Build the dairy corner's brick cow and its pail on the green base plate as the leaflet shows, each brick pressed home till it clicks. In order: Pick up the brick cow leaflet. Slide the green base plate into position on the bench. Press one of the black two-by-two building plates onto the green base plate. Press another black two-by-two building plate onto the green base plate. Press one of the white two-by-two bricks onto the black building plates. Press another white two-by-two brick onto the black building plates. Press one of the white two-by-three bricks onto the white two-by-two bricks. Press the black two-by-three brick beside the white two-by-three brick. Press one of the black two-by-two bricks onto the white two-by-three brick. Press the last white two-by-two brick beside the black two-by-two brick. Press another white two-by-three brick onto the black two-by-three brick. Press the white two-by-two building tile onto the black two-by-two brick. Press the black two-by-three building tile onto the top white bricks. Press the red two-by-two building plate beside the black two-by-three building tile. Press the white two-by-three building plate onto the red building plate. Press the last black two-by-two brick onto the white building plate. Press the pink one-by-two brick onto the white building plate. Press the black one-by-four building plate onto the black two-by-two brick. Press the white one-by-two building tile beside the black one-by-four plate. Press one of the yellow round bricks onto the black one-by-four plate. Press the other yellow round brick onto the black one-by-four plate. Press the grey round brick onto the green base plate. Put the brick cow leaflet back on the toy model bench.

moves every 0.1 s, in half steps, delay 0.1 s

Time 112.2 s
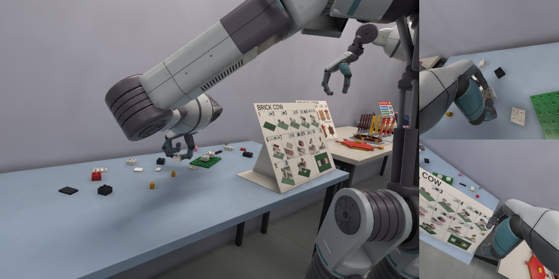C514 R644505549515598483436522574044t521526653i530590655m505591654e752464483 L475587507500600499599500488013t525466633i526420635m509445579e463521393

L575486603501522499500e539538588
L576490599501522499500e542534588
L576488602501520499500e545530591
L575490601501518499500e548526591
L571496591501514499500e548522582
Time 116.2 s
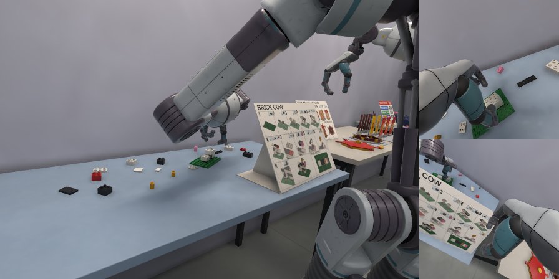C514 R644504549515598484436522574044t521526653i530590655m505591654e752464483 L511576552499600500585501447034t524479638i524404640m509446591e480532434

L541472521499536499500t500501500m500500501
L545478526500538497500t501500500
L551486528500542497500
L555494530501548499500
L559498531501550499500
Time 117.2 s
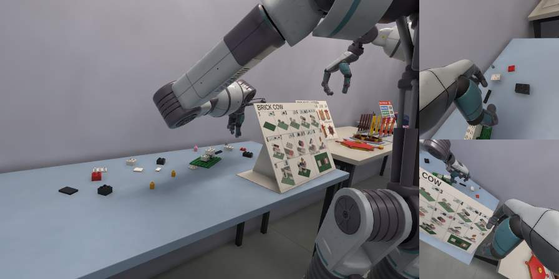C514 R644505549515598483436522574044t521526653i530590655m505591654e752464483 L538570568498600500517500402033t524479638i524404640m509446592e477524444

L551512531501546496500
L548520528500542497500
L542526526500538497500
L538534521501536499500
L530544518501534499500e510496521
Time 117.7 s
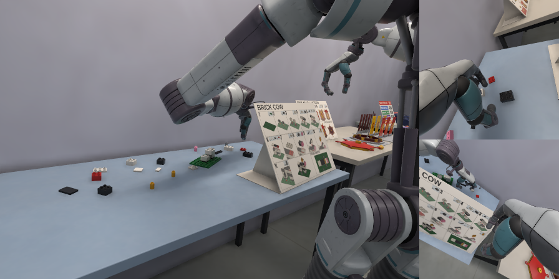C514 R644505549515598483436522574044t521526653i530590655m505591654e752464483 L551574575499600500478500402033t524479638i524404640m509446592e480522452

L523552514500532497500e510496518
L513556510500526497500e510500513
L506552506501520499500
L501534501501512499500
L500512500
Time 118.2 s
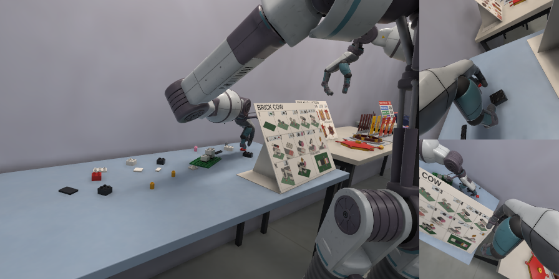C514 R644505549515598483436522574044t521526653i530590655m505591654e752464483 L556587578499600500455500411033t524479638i524404640m509446592e483521457

hold
hold
hold
hold
L501522501499500499500t501497495i501504495
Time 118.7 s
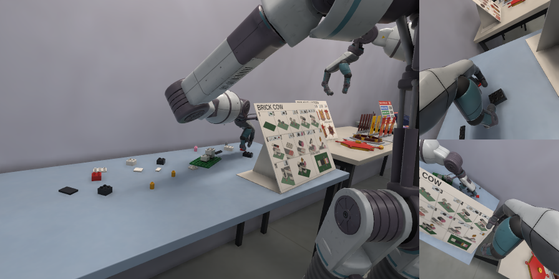C514 R644505549515598483436522574044t521526653i530590655m505591654e752464483 L556588578500600501454500411033t524479638i524404640m509446592e483521456

L503542503t501495495i501505495
L503550503t500496496i501505496
L501540504t499497499i500504499
L500526500500498500500t500499500i501505500
Lt500499500i500505500
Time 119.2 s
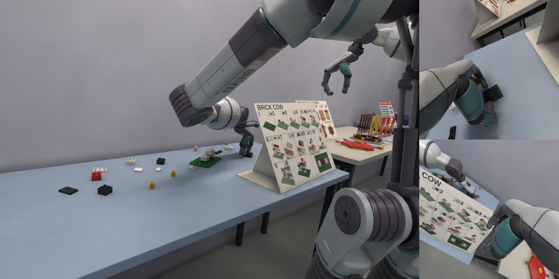C514 R644505549515598483436522574044t521526653i530590655m505591654e752464483 L556597578500600499454500411025t524474633i525411635m509446592e487524457

Lt500498500i500505500
Lt500495500i500505500
Li500505500
Lt500496500i500505500
Lt500497499i500505500
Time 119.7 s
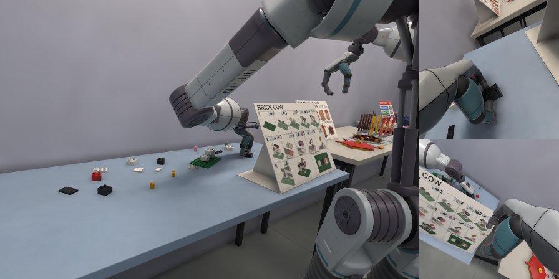C514 R644505549515598483436522574044t521526653i530590655m505591654e752464483 L556598578500600500455500411017t524469634i526419635m509446592e487525456

Lt500499499i500502499
Lt501493497i501507496m500500497
Lt501487495i502512493m500501496
L500498500t501486495i502514494
L500482500t501485495i503516494m500500496
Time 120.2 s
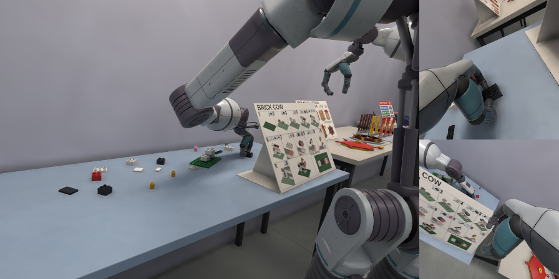C514 R644505549515598483436522574044t521526653i530590655m505591654e752464483 L556598578500600500455500411013t524467633i526420635m509446589e487525456

L496464499i503516493m500500496
L477460489500490500500m500500496
L456468476499478501500m500500496
L439474467500466500500
L428472465500456500500m500500496
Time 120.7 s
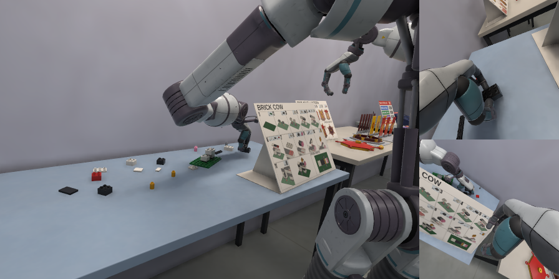C514 R644505549514598483436522574044t521526653i530590655m505591654e752464483 L550590575500600500465500406013t524466633i526420635m509446583e482523453

L427478463497452500500
L431480465497450500500m500499497
L434482467499450501500
L439484467499450501500e484504462
L439484467499450501500
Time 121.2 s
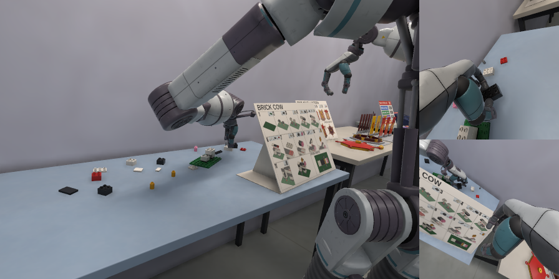C514 R644505549514598483436522574044t521526653i530590655m505591654e752464483 L531584566502600500509500400013t524466633i526420635m509445579e475524438

L439482467499450501500
L442484467499450501500
L443484466497450503500
L443486463497450503500
L443486458499450501500
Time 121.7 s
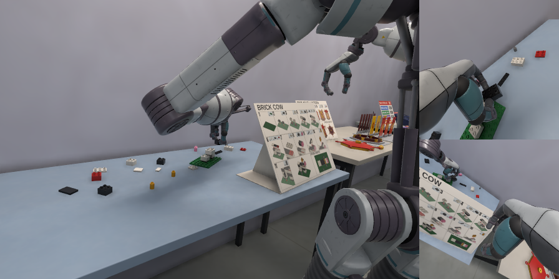C514 R644505549514598483436522574044t521526653i530590655m505591654e752464483 L515579556502600500553499415013t524466633i526420635m509445579e473526430

L448488453499452501500
L452488452497456503500e497502480
L466494449497460503500e497504480
L479500448497466503500
L489522446496468501500
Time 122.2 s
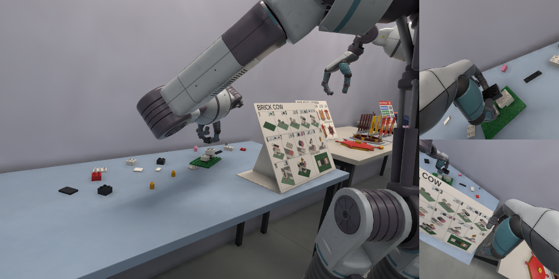C514 R644505549514598484436522574044t521526653i530590655m505591654e752464483 L503576544502600502582499443013t524466633i526420635m509445579e472527423

L492532458499472501500
L496546470499478501500
L499550487497486500500
L501534496
L500512500
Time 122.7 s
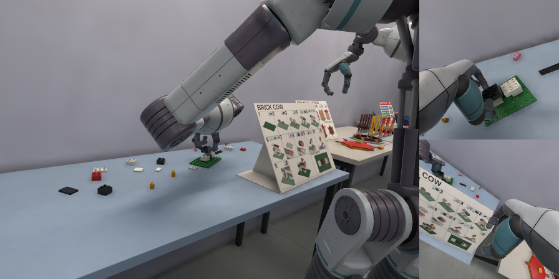C514 R644505549515598483436522574044t521526653i530590655m505591654e752464483 L501586535502600501592499460013t524466633i526420635m509445579e476533418

hold
hold
L501504501501500501500
L501508501501498504500
L503510503501498504500
L503508503503498503500
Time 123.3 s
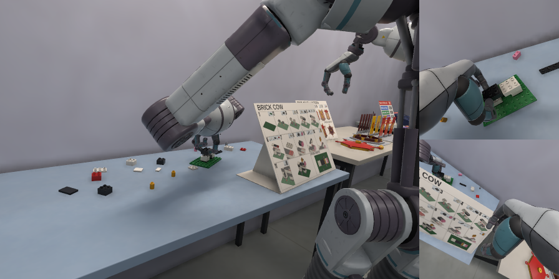C514 R644505549515598483436522574044t521526653i530590655m505591654e752464483 L501587536500600501592500461013t524466633i526420635m509445579e477534418

L501508501
L500510500501500501500
L499512499
L500514500e497498500
L501516499
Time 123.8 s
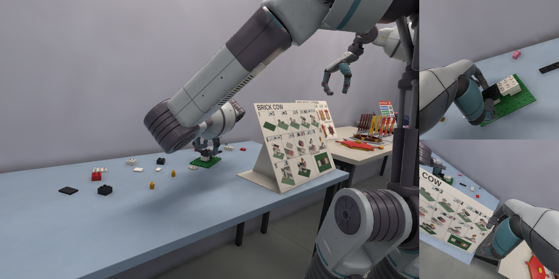C514 R644505549515598484436522574044t521526653i530590655m505591654e752464483 L501589536498600503592502462013t524466633i526420635m509445579e478535418

L501520499
L501520499
L500522497
L500522497
L500522497
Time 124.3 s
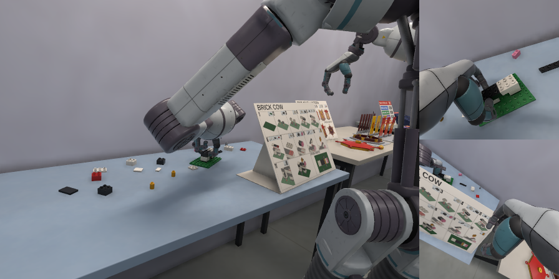C514 R645505548514598483436522574044t521526653i530590655m505591654e752464483 L502590536498600504592503462013t524466633i526420635m509445579e478535418

hold
hold
L499510499t501489496i502513495m500499499
L499502499t500496499i500505499m500499500
L500500500t500501500i499500500m500501500
Li500499500m500501501
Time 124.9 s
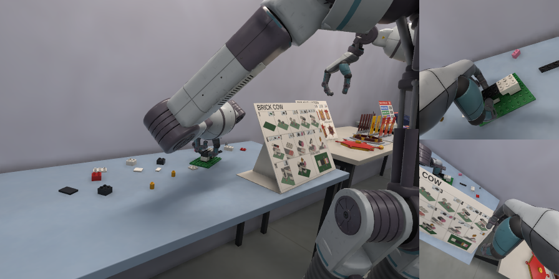C514 R644505549514598483436522574044t521526653i530590655m505591654e752465483 L502590536498600503592502461014t524466633i526419635m509444579e477535418

Lt500501500
Lt500501500i500499500
Lt500504501i500497500
L499498499t500508500i499492500m500500504
L499476499t499511503i498488501m500500507
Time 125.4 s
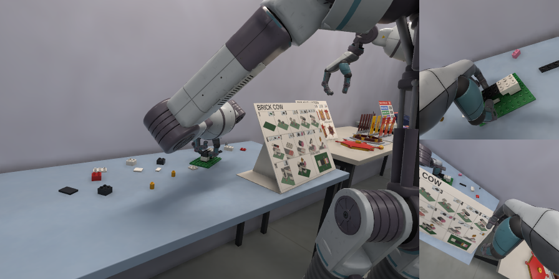C514 R644505549515598484436522574044t521526653i530590655m505591654e752464483 L502590536498600503592502462019t524470633i526416635m509445580e478535418

L496454499t497508505i497490505m500501509
L480446494500496500500t499504504i498494505m500500507
L462452487497492500500m500500506e473474496
L434464479497488500500t500500501
L411478473499484499500
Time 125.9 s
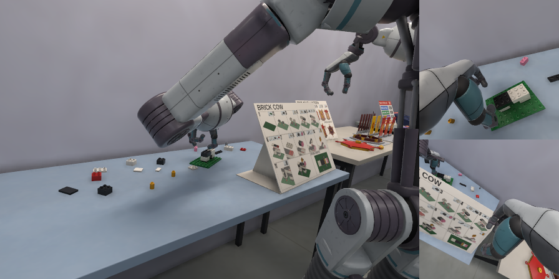C514 R644504549514598484436522574044t521526653i530590655m505591654e752464483 L496579534498600502594503465034t523479638i523404640m509446591e474531417

L390494463499478499500t500500501m500500501
L378498460499474499500t501500500e462464459
L380502462497476500500
L393510466497478500500
L414526473499482499500
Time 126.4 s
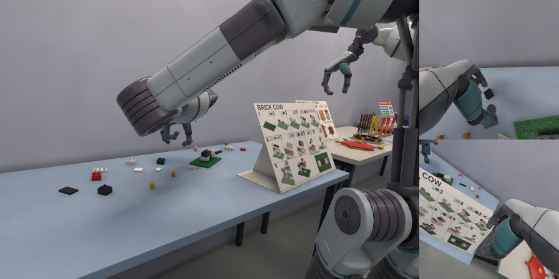C514 R644504549514598484436522574044t521526653i530590655m505591654e752464483 L466578524500600501599500485034t523479638i523404640m509446592e464522408

L435538480500488500500
L462546487499492501500e501504490
L480546494500494503500e507510499
L493530499e507508501
L500512500500498500500
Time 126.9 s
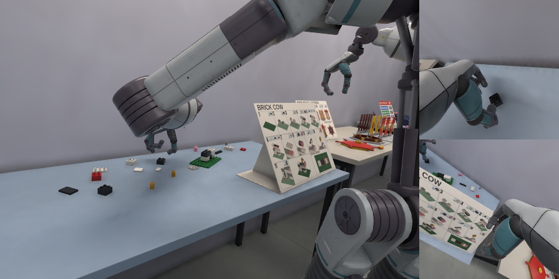C514 R644505549515598483436522574044t521526653i530590655m505591654e752464483 L453589520500600500600500494034t523479638i523404640m509446592e464522404

hold
hold
L501520499501500501500t500498497i500502497
L501538499t501495495i502505495
L503548497i501505496
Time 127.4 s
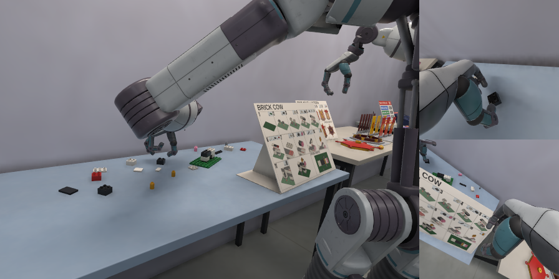C514 R644505549515598484436522574044t521526653i530590655m505591654e752464483 L454592520500600500600500495032t524478637i524406638m509446592e464523404

L500542500i501504498
L500526500t500498499i500504499
Li501505500
L500500500t500498500i501505500
Lt500496500i501505500
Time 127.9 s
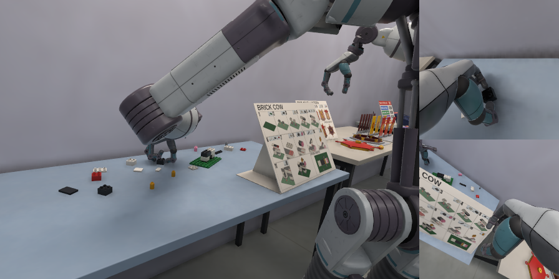C514 R644505549515598484436522574044t521526653i530590655m505591654e752464483 L454598520500600500600500495023t524473633i525413635m509446592e467526404

Lt500495500i500505500
Li500505500
Lt500497500i500505500
Lt500501500i500501500
Lt500496498i501505498m500500499
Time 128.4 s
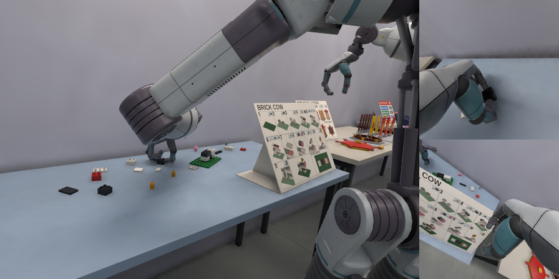C514 R644505549515598483436522574044t521526653i530590655m505591654e752464483 L454599520500600500600500495016t524469634i526420636m509446592e467526404

Lt501490496i502510495m500500496
L500496500t502485494i503514493
L500478500t501487495m500500496
L503458500t501485495i503516493m500500496e484482501
L511444506500502500500m500500496
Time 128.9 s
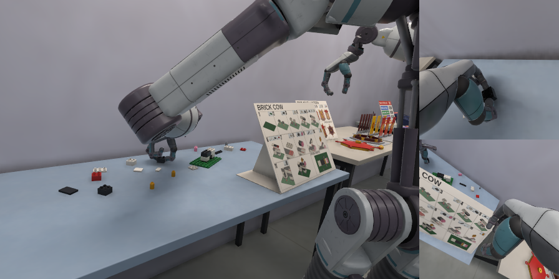C514 R644505549515598483436522574044t521526653i530590655m505591654e752464483 L454596520500600501600500495013t525466633i527420635m509446588e467526403

L524442513500506500500m500500496
L542454523499510499500
L558466533499512499500i502517492m500500496
L578478544500514500500
L593482554500518500500e525522554
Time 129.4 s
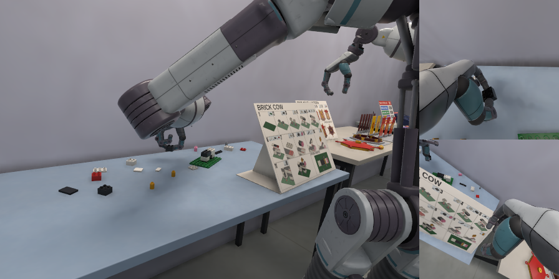C514 R644505549515598483436522574044t521526653i530590655m505591654e752464483 L464583526500600501599500487013t524466633i527420636m509446582e465524407

L603486558499520501500m500499498e530522561
L605486562500522500500e537524562
L607486562501522499500e541524561
L605488560501520499500e542524562
L596494554500516500500e542522559
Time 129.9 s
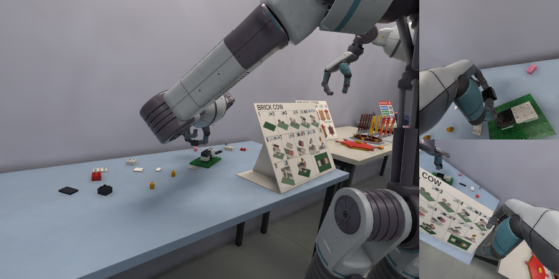C514 R644505549515598483436522574044t521526653i530590655m505591654e752464483 L492579542499600501595501469013t524466633i526420636m509445579e474530422

L582502548500514500500
L555514533
L527526516501504499500
L510522504
hold
